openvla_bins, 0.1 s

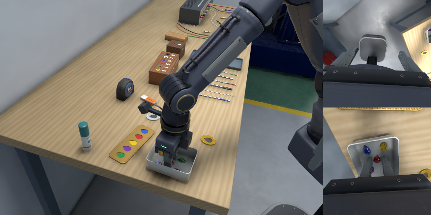R 24 143 688, -5 78 63, 44 -54 71, 23. L 267 112 340, -5 78 62, -59 -53 61, 110. Camera 555, 5 -78 -63

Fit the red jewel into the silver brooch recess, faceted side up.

128 128 128 128 128 128 43 128 128 128 128 128 128 255
